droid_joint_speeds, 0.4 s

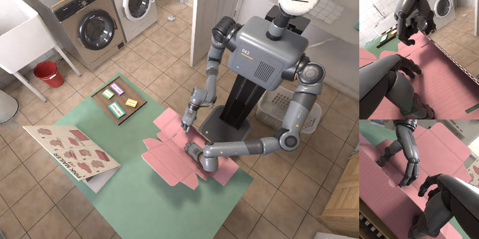R joints -17 13 -29 126 -12 -61 22, 453 -136 58, 15 3 -99, 98 14 15, 27, tips 18 17 107, 27 77 109, 6 44 75, -13 40 67. L joints 52 28 -61 74 96 -63 -53, 529 -21 19, -16 -2 -99, 10 99 -3, 80, tips 17 2 124, 28 -95 125, 6 -96 124, -17 -95 121. Torso joints 757. Base. Camera 834 98 1124, -33 -26 -91, -61 79 -1

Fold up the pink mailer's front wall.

[0.14, 0.01, 0.04, -0.08, -0.03, -0.05, 0.14, 0.73, -0.003, -0.002, 0.001, 0.000, 0.000, 0.000, 0.000, 0.000, 0.000, 0.000, 0.000, 0.000, 0.00, 0.00, 0.00, 0.01, 0.00, 0.00, 0.01, 0.32, -0.003, -0.001, 0.001, 0.000, 0.000, 0.000, 0.000, 0.000, 0.000, 0.000, 0.000, 0.000, -0.002, 0.000, 0.000, 0.000]
